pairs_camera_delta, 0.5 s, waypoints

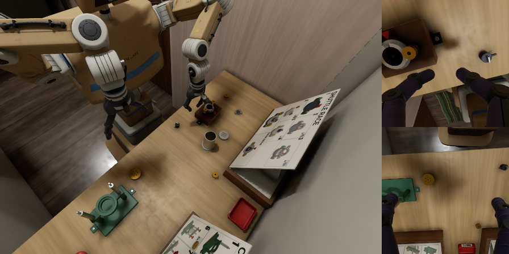R -210 -13 640, -6 53 85, 72 -57 40, 126, tips 0 -74 146, 0 74 147. L 16 -96 917, -6 53 84, -81 46 -35, 29, tips 0 23 146, 0 -22 147. Base. Camera 832, 6 -53 -85

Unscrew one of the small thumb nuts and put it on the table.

R: position x=+1 y=+0 z=+0 rotation rx=-0.1 ry=+0.0 rz=+0.0 | L: position x=+104 y=-48 z=+41 rotation rx=-1.4 ry=+11.2 rz=+17.9 grip=+1 thumb thumb_x=+0 thumb_y=+0 thumb_z=+0 index index_x=+0 index_y=-1 index_z=+0 | base forward=+0 left=+0 turn_left=+0.0
